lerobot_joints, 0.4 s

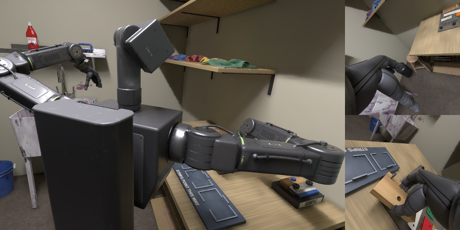R joints 80 75 -85 111 102 -52 -28, 471 -264 114, 0 -1 -100, 52 85 -1, 41, tips 13 11 104, 20 65 105, 5 65 105, -9 36 47, -18 35 43. L joints 39 120 -16 109 115 -68 10, 379 448 375, 0 0 -100, -100 0 0, 81, tips 13 10 103, 18 -89 104, 3 -90 105, -11 -90 102, -24 -88 86. Torso joints 672. Base. Camera -364 -287 559, 89 34 -31, 37 -93 6
{"right_j1.pos": 79.6, "right_j2.pos": 74.7, "right_j3.pos": -85.3, "right_j4.pos": 110.8, "right_j5.pos": 101.6, "right_j6.pos": -52.4, "right_j7.pos": -28.5, "right_grip.pos": 51, "right_thumb_x.pos": 13.2, "right_thumb_y.pos": 11.4, "right_thumb_z.pos": 104.5, "right_index_x.pos": 19.7, "right_index_y.pos": 64.9, "right_index_z.pos": 105.2, "right_middle_x.pos": 5.0, "right_middle_y.pos": 64.7, "right_middle_z.pos": 105.2, "right_ring_x.pos": -8.7, "right_ring_y.pos": 36.0, "right_ring_z.pos": 46.9, "right_little_x.pos": -18.4, "right_little_y.pos": 35.4, "right_little_z.pos": 42.5, "left_j1.pos": 38.5, "left_j2.pos": 119.6, "left_j3.pos": -16.4, "left_j4.pos": 109.3, "left_j5.pos": 115.2, "left_j6.pos": -68.3, "left_j7.pos": 9.6, "left_grip.pos": 100, "left_thumb_x.pos": 12.6, "left_thumb_y.pos": 10.4, "left_thumb_z.pos": 103.3, "left_index_x.pos": 17.7, "left_index_y.pos": -89.1, "left_index_z.pos": 104.2, "left_middle_x.pos": 3.4, "left_middle_y.pos": -89.6, "left_middle_z.pos": 105.2, "left_ring_x.pos": -10.5, "left_ring_y.pos": -90.1, "left_ring_z.pos": 102.1, "left_little_x.pos": -23.6, "left_little_y.pos": -87.9, "left_little_z.pos": 85.7, "t1.pos": 672.4, "forward.pos": 0.0, "left.pos": 0.0, "turn_left.pos": 0.0}

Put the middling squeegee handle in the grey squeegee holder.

{"right_j1.pos": 79.1, "right_j2.pos": 68.9, "right_j3.pos": -84.6, "right_j4.pos": 111.5, "right_j5.pos": 115.6, "right_j6.pos": -65.2, "right_j7.pos": -58.7, "right_grip.pos": 32, "right_thumb_x.pos": 14.4, "right_thumb_y.pos": 31.3, "right_thumb_z.pos": 100.6, "right_index_x.pos": 18.9, "right_index_y.pos": 54.9, "right_index_z.pos": 103.5, "right_middle_x.pos": 5.2, "right_middle_y.pos": 54.9, "right_middle_z.pos": 102.2, "right_ring_x.pos": -9.0, "right_ring_y.pos": 35.4, "right_ring_z.pos": 46.6, "right_little_x.pos": -17.9, "right_little_y.pos": 34.6, "right_little_z.pos": 43.1, "left_j1.pos": 38.6, "left_j2.pos": 119.6, "left_j3.pos": -16.5, "left_j4.pos": 109.3, "left_j5.pos": 115.1, "left_j6.pos": -68.2, "left_j7.pos": 9.6, "left_grip.pos": 100, "left_thumb_x.pos": 12.6, "left_thumb_y.pos": 10.4, "left_thumb_z.pos": 103.3, "left_index_x.pos": 17.7, "left_index_y.pos": -89.1, "left_index_z.pos": 104.2, "left_middle_x.pos": 3.4, "left_middle_y.pos": -89.6, "left_middle_z.pos": 105.2, "left_ring_x.pos": -10.5, "left_ring_y.pos": -90.1, "left_ring_z.pos": 102.1, "left_little_x.pos": -23.6, "left_little_y.pos": -87.9, "left_little_z.pos": 85.7, "t1.pos": 672.9, "forward.pos": 0.0, "left.pos": 0.0, "turn_left.pos": 0.0}
